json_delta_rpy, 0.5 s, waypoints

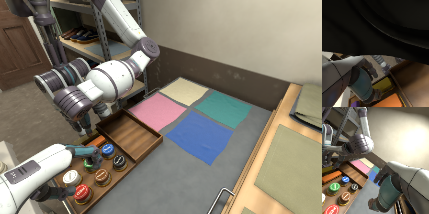R 533 -354 233, 4 34 -94, 5 94 34, 54, tips 22 21 153, 30 95 154, 6 96 155. L 267 -181 86, 1 -1 -100, 98 -20 1, 39, tips 22 -28 153, 30 -87 155, 6 -87 155. Base. Camera 804 -412 606, -39 66 -64, 87 50 -2

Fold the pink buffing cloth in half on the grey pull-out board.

{"right": {"position": {"x": -2.5, "y": -0.5, "z": -6.6}, "rotation": {"roll": -0.3, "pitch": 1.1, "yaw": 0.0}, "thumb": {"thumb_x": 0.0, "thumb_y": 0.1, "thumb_z": 0.0}, "index": {"index_x": 0.0, "index_y": 0.2, "index_z": 0.0}}, "left": {"position": {"x": -4.0, "y": -0.4, "z": -2.2}, "rotation": {"roll": 0.1, "pitch": 0.5, "yaw": 0.0}, "grip": 0.32, "thumb": {"thumb_x": -0.9, "thumb_y": -0.6, "thumb_z": 0.0}, "middle": {"middle_x": 0.1, "middle_y": 0.5, "middle_z": -0.1}}, "base": {"forward": -0.2, "left": 0.0, "turn_left": 0.0}}
